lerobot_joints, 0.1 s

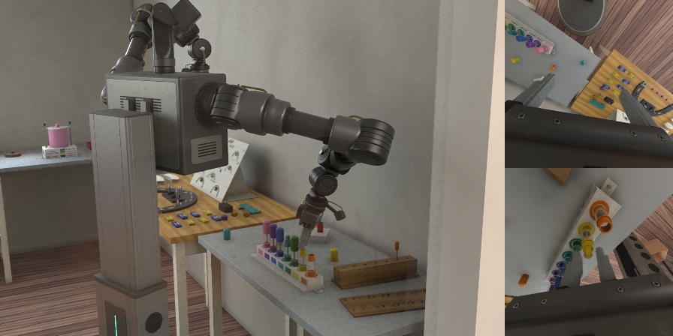R joints 64 66 -97 127 -61 -13 30, 296 -323 125, -12 26 -96, -91 -41 0, 25. L joints 136 28 -93 138 -69 41 -154, 331 159 501, 0 0 -100, 0 100 0, 110. Torso joints 923. Base. Camera -1040 -1374 734, 71 67 -21, 68 -73 -2
{"right_j1.pos": 64.0, "right_j2.pos": 66.3, "right_j3.pos": -97.3, "right_j4.pos": 127.5, "right_j5.pos": -61.1, "right_j6.pos": -12.6, "right_j7.pos": 29.7, "right_grip.pos": 23, "left_j1.pos": 136.5, "left_j2.pos": 28.0, "left_j3.pos": -93.4, "left_j4.pos": 137.6, "left_j5.pos": -69.1, "left_j6.pos": 40.8, "left_j7.pos": -153.9, "left_grip.pos": 100, "t1.pos": 923.3, "forward.pos": 0.0, "left.pos": 0.0, "turn_left.pos": 0.0}

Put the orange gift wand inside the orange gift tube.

{"right_j1.pos": 67.2, "right_j2.pos": 67.8, "right_j3.pos": -97.4, "right_j4.pos": 125.5, "right_j5.pos": -62.1, "right_j6.pos": -8.8, "right_j7.pos": 28.6, "right_grip.pos": 23, "left_j1.pos": 136.3, "left_j2.pos": 27.9, "left_j3.pos": -93.4, "left_j4.pos": 137.6, "left_j5.pos": -69.1, "left_j6.pos": 40.6, "left_j7.pos": -153.8, "left_grip.pos": 100, "t1.pos": 924.4, "forward.pos": 0.0, "left.pos": 0.0, "turn_left.pos": 0.0}
